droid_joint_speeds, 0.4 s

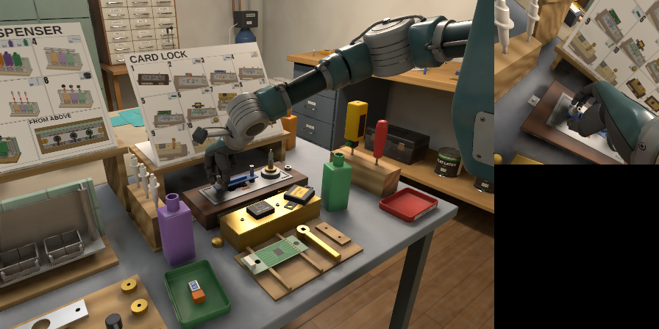R joints 82 -1 -111 71 48 -60 89, 599 165 879, -1 1 -100, 100 8 0, 28, tips 15 25 124, 23 68 126, 7 68 126, -10 40 66, -21 39 59. Torso joints 755. Camera -85 472 1288, 78 -44 -44, -50 -87 -1

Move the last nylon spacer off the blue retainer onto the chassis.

[0.00, 0.01, 0.00, 0.00, 0.00, 0.00, -0.01, 0.72, 0.000, 0.000, 0.000, 0.000, 0.000, 0.000, 0.000, 0.000, 0.000, 0.000, 0.000, 0.000, 0.000, 0.000, 0.000, 0.000]
